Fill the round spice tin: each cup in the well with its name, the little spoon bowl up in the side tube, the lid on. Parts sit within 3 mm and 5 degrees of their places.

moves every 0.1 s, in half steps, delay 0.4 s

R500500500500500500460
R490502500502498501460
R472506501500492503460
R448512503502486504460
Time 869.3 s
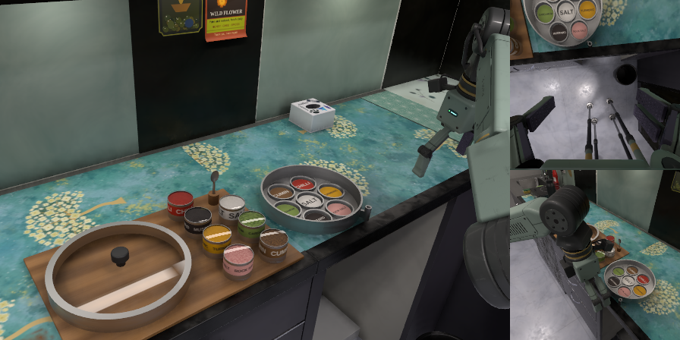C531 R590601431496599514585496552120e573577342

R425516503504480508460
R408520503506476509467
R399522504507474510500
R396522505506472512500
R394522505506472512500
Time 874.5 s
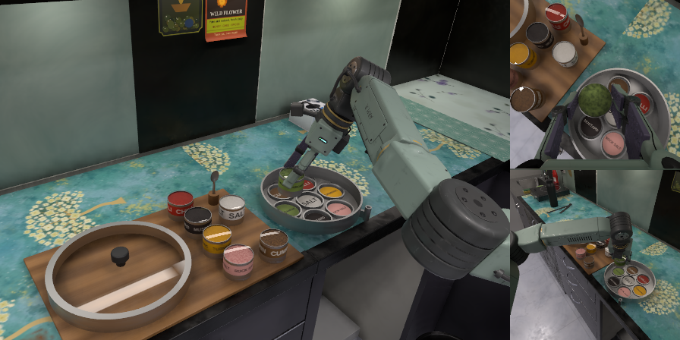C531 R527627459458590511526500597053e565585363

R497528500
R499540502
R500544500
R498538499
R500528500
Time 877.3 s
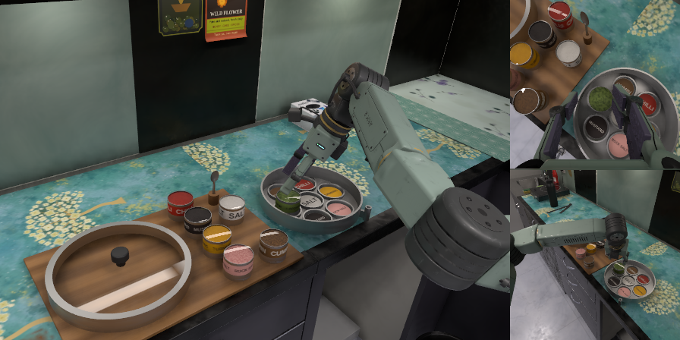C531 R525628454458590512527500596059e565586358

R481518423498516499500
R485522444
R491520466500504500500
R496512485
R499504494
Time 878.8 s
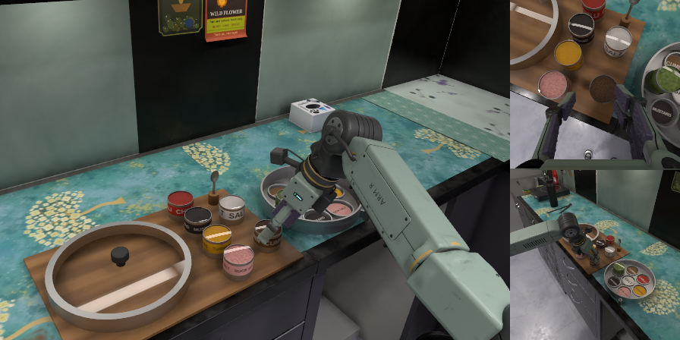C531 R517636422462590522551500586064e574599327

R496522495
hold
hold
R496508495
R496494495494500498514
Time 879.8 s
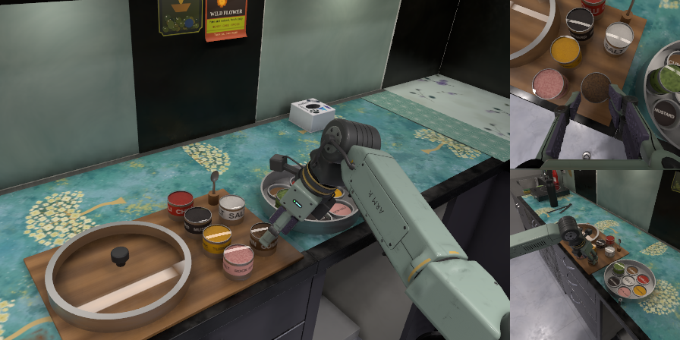C531 R517636422463590523550499586048e574600326

R496498505
hold
hold
hold
R500510497
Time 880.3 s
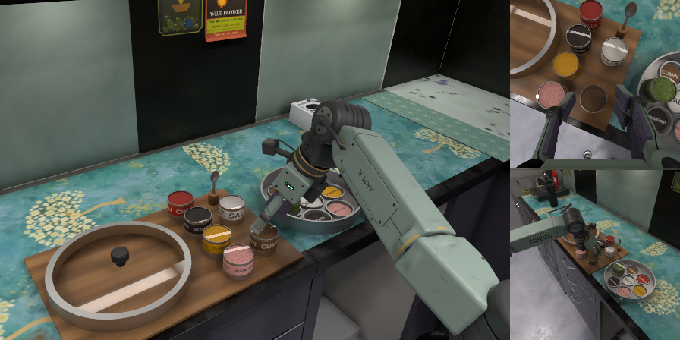C531 R513631426463590522550500586064e571596332

R498520496
R497530498
R498534499
R500528500
R500518500500500500483
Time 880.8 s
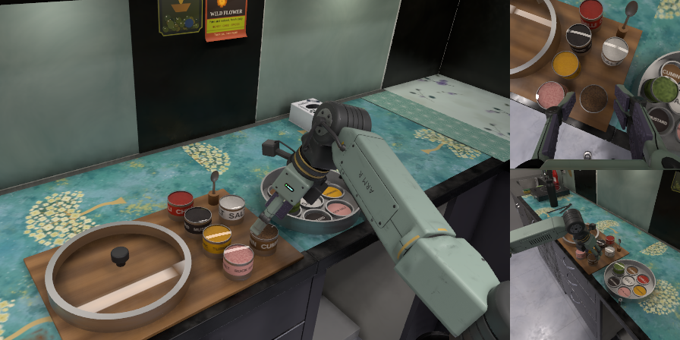C531 R513632425462590522550500586064e572597332

R500512500
hold
R500502500
hold
hold
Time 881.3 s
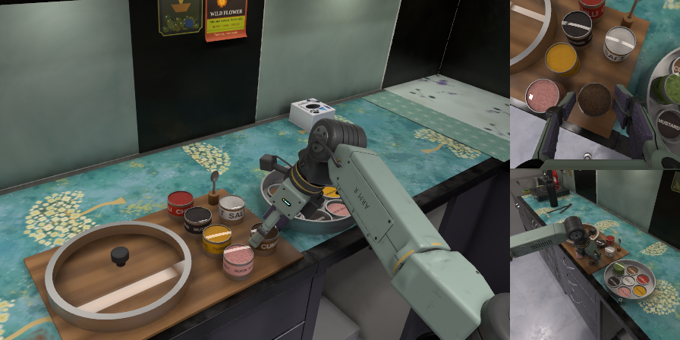C531 R513639425462590522550500586061e571600331

R500484500500500500492
R502468504
R506454519
R510446540
R515456566
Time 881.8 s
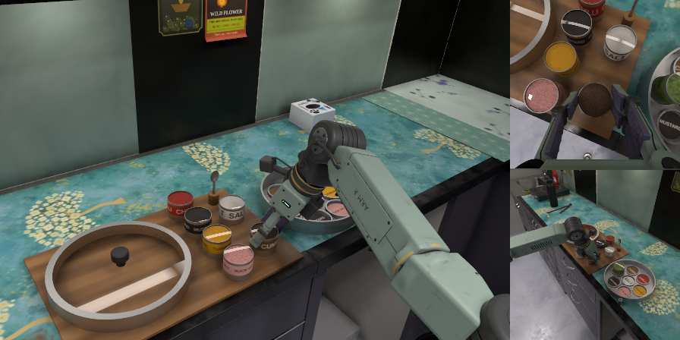C531 R513639425463590522550500586053e571601330

R519468587
R521484596
R522492597
R524496598e480496583
R522498597
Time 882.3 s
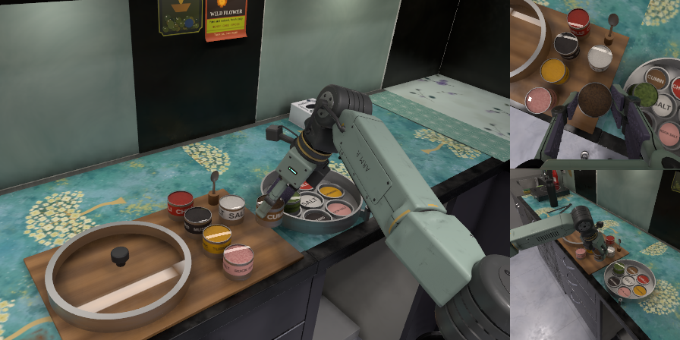C531 R516628436463590522550500586053e569594338

R522500594
R520500583
R516504562
R509506542
R504504521
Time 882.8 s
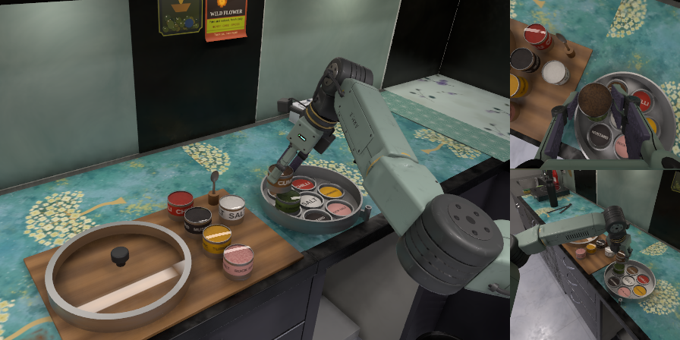C531 R522626463463590521550500586053e563590361

hold
hold
hold
R498514499
R498530499
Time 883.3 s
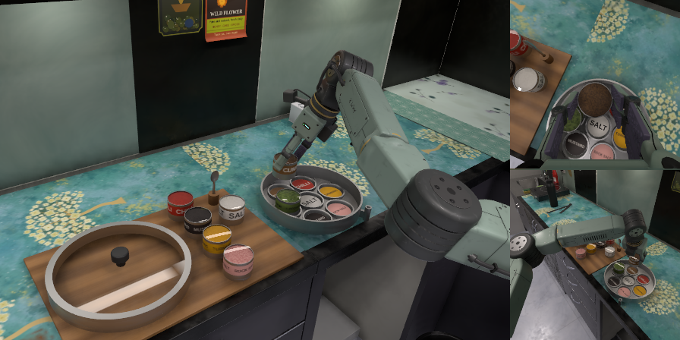C531 R525627476462590521550500586053e563589375

R497540500
R500542500
R500538500
R500530500
R501522498
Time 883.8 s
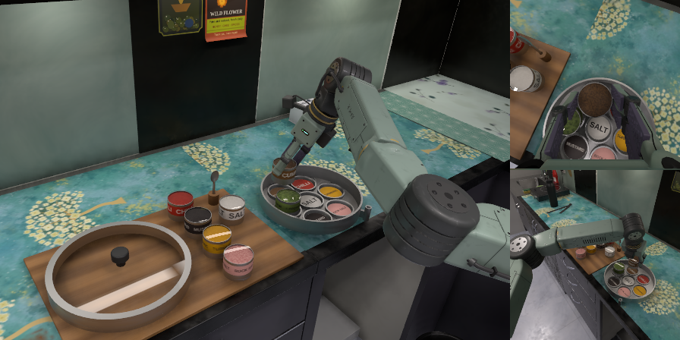C531 R524631476463590522550500586053e562591375

R500516500
R500508500
hold
hold
R500502500500500500510
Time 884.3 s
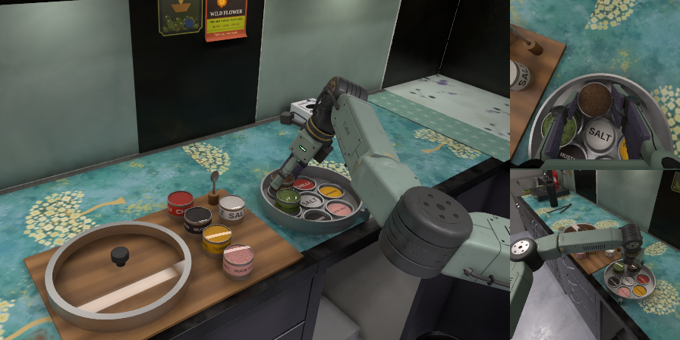C531 R524640475462590522550500586053e561595374

R500502500500500500504
hold
hold
hold
hold
R502480501
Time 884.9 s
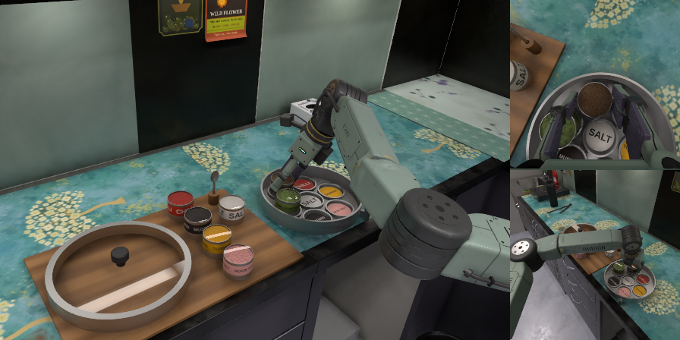C531 R524641476462590522550500586057e561596373

R500460500
R498446499
R493448492500500500507
R474458475
R451470456
R433484439
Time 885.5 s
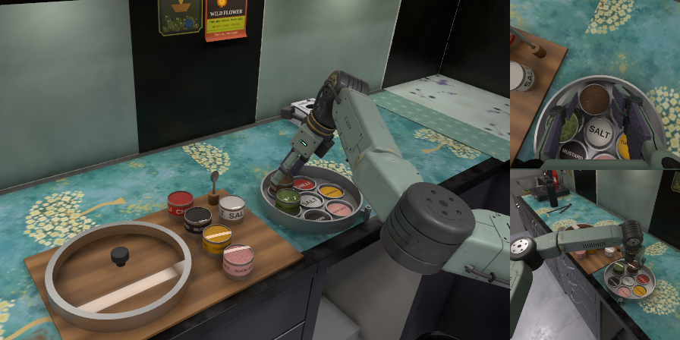C531 R524635475462590522550500586057e562594374

R423492429
R421498428
R418500426
R418502423
R421502425
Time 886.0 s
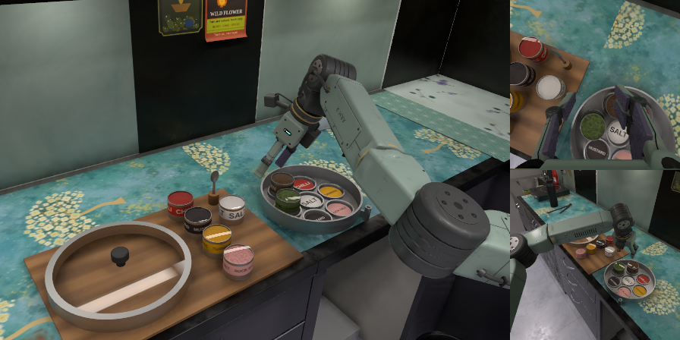C531 R512626465463590522550500586064e563590368

R425508431
R430516437
R449520452
R467520468
R485514486
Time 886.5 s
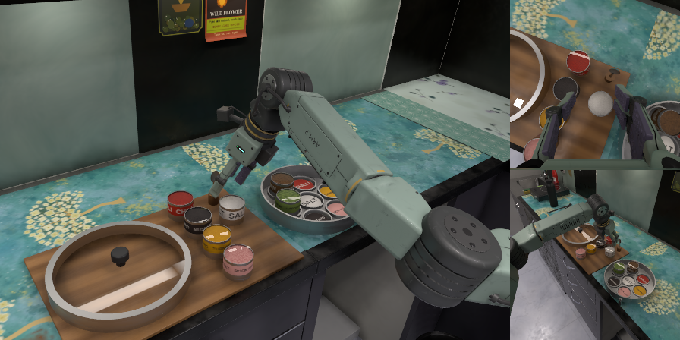C531 R490627444463590522550500586064e563593359

R495506496
hold
hold
hold
R500512500
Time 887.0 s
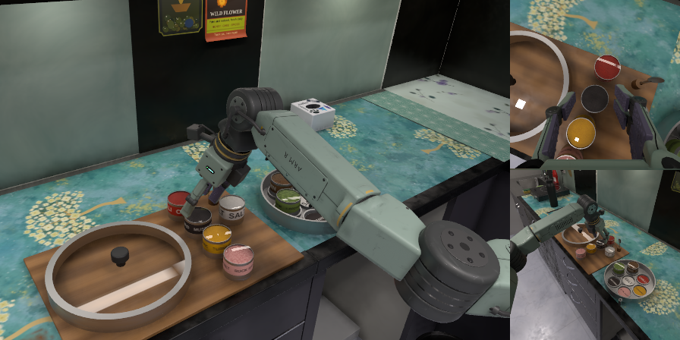C531 R480631435463590522550500586064e563597357

R500526500
R500532500
R499530502
R500524500
R500516500500500500483
R500510500
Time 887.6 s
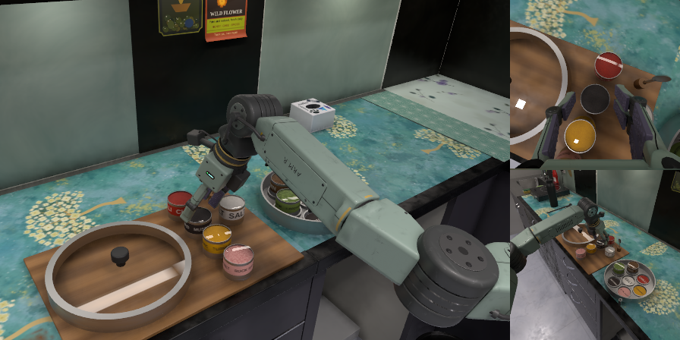C531 R480635435462590522550500586064e563598356

R500506500
hold
hold
R500482500
R503460500500500500492
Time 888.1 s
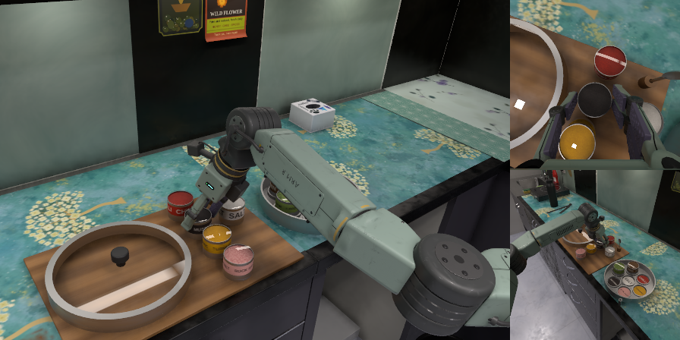C531 R480640435462590522550500586053e562601355

R509442502
R521438506
R549450514e508480486
R582462521
R598478526
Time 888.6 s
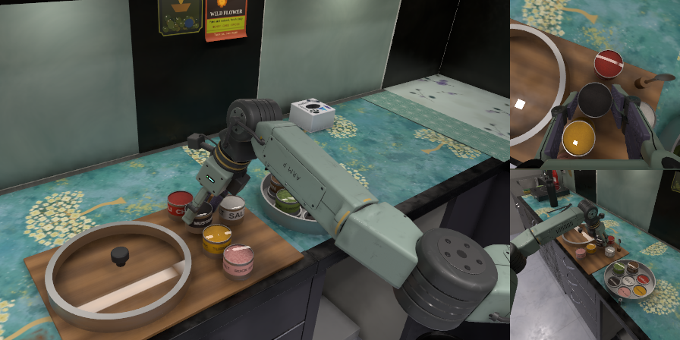C531 R480634435462590522550500586053e562599356

R606490529
R607498528
R610500527
R608500529
R608502529
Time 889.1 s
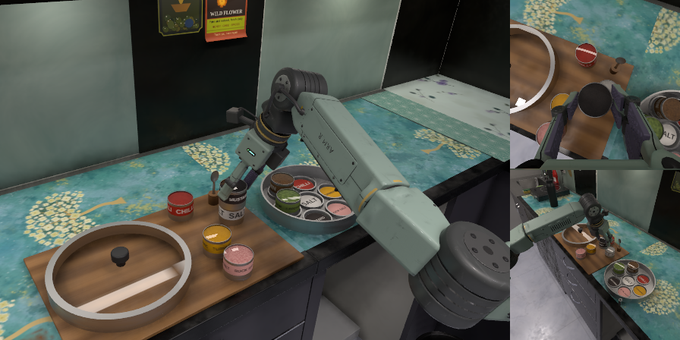C531 R502623441461590522550500587053e565592350

R604506528
R598510526
R574516521
R549518514
R522512507
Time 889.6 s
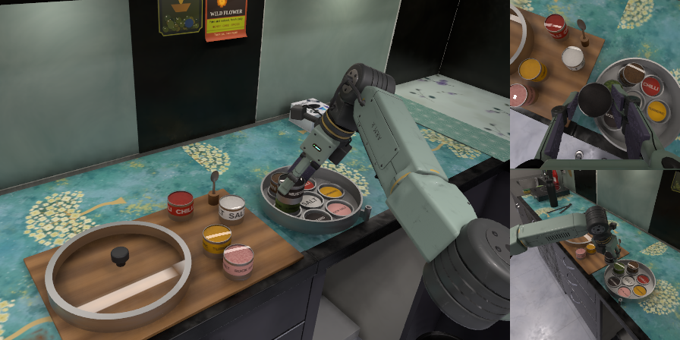C531 R529624448462590522550500587053e567588347

hold
hold
hold
R500514500
R498530499
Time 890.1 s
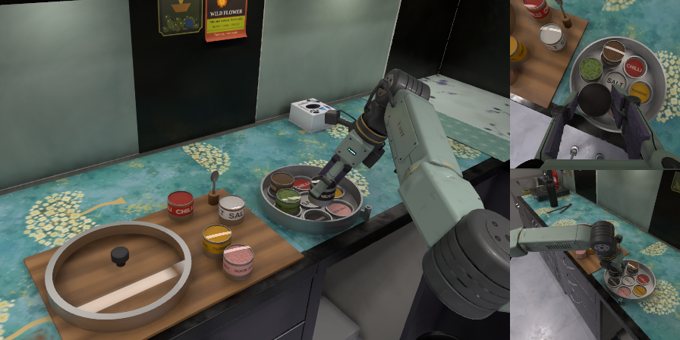C531 R543627452462590522550500587053e567586349

R498540499
R500542500
R500538500
R500530500
R500522500
R500514500
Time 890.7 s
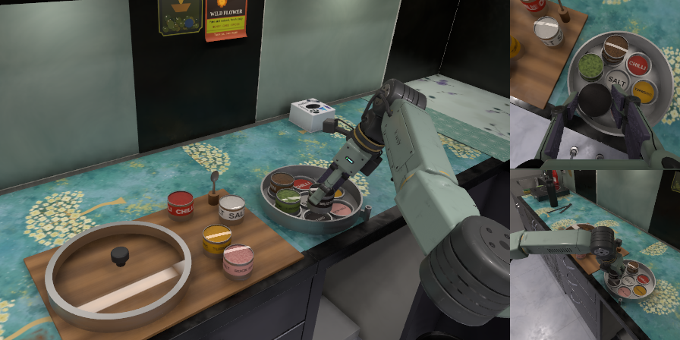C531 R543633452462590522550500586053e566589349

R500508500
R500504500
hold
hold
R500500500500500500510
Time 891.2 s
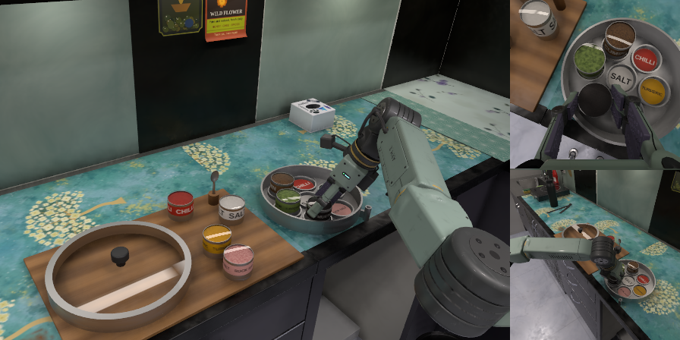C531 R543640452462590522550500586053e566592348

R500500500500500500504
hold
hold
hold
hold
R500484500
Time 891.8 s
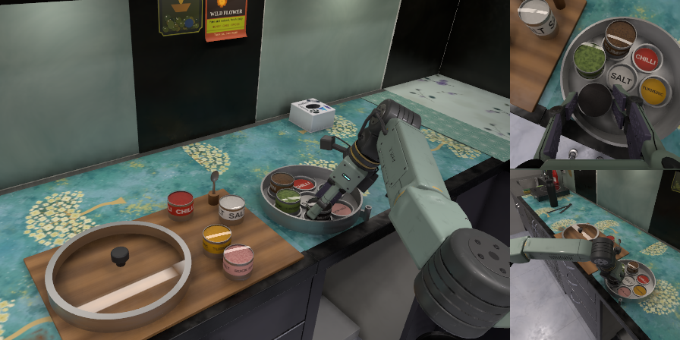C531 R543641452462590522550500586057e566593348

R500466500
R496458499
R486458499500500500507
R458466496500498500500
R431474495500496500500
R412488494500494500500
R402494491499490502500
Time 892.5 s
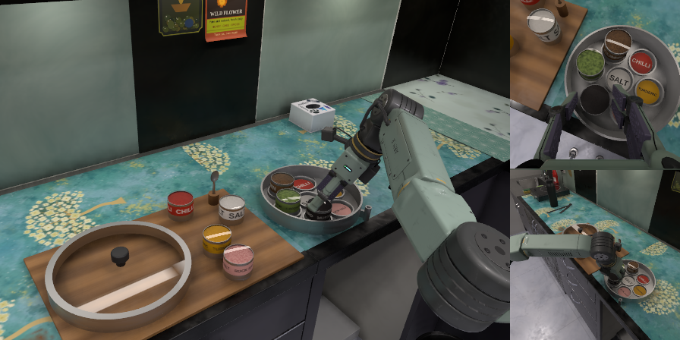C531 R543635452462590522550500587057e566590348

R399498491500488503500
R399500491502488501500
R403504492502490501500
R412506494500492503500
R432510494
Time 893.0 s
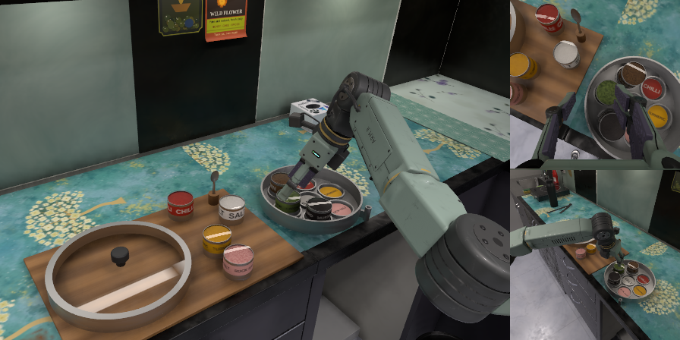C531 R524629450462590520546500589064e566589351

R455512496
R478508499
hold
R500500500
hold
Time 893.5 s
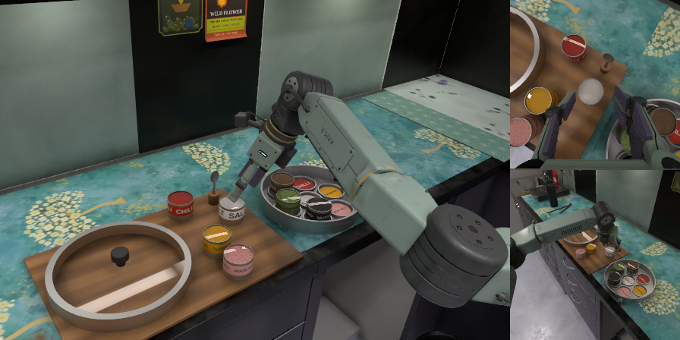C531 R499630448460590517539500592064e563592358

R500504500
R500514500
R500524500
R500532500e496520499
R500530500e496520499
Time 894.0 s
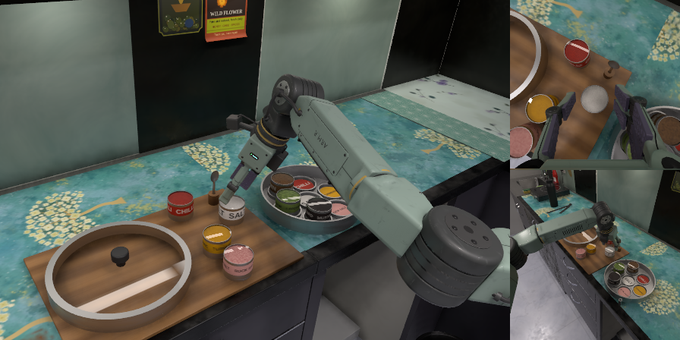C531 R496631448459590517539500592064e563593359

R500524500e497516498
R498514499500500500483
R500510500
R500506500
hold
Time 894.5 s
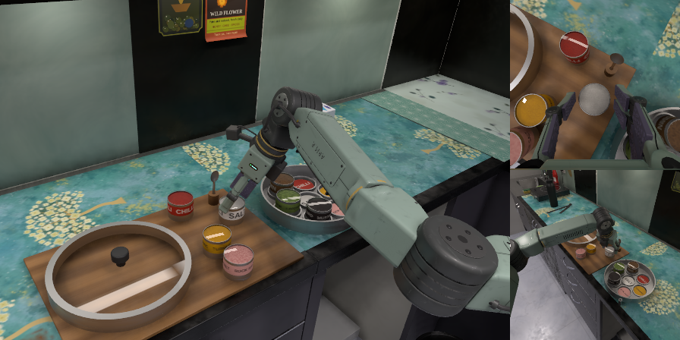C531 R497637448459590517539500592064e563596358

hold
R500486500
R504470501500500500493
R517452508
R534446515
